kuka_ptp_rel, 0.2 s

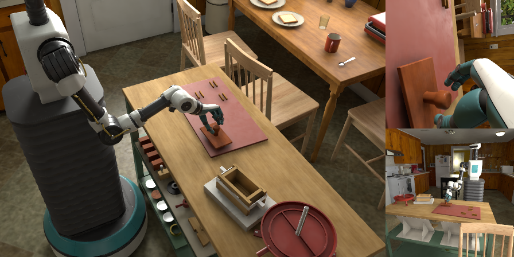R joints 15 7 97 3 -62 -43, 559 -315 79, 31 -48 -82, 84 54 0, 49, tips 16 14 125, 24 78 126, 6 78 125, -10 40 66, -22 39 60. Torso joints 382. Base. Camera -68 -1368 1244, 32 65 -69, 90 -44 1

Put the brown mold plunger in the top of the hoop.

PTP_REL {A1 -0.52, A2 -0.37, A3 -1.99, A4 -0.33, A5 2.51, A6 -0.10}
GRIP(40.9)
SET_thumb({thumb_x -0.4, thumb_y 2.4, thumb_z 0.0})
SET_index({index_x 0.0, index_y -3.1, index_z 0.0})
SET_middle({middle_x 0.0, middle_y -3.2, middle_z 0.0})
